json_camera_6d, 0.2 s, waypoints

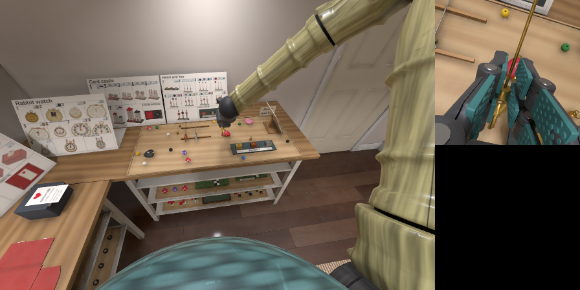R 27 -119 811, -9 8 99, 99 -8 9, 12. Base. Head -7 45. Camera 653, 0 -71 -71
{"arm": {"position": [0.027, -0.119, 0.811], "rotation": [-0.089, -0.993, 0.074, 0.992, -0.082, 0.093], "gripper": 0.012}, "base": [0.000, 0.000, 0.000], "head": [-0.123, 0.786]}

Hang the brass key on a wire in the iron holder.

{"arm": {"position": [0.049, -0.105, 0.797], "rotation": [-0.071, -0.995, -0.074, 0.993, -0.077, 0.088], "gripper": 0.000}, "base": [0.000, 0.000, 0.001], "head": [-0.124, 0.785]}
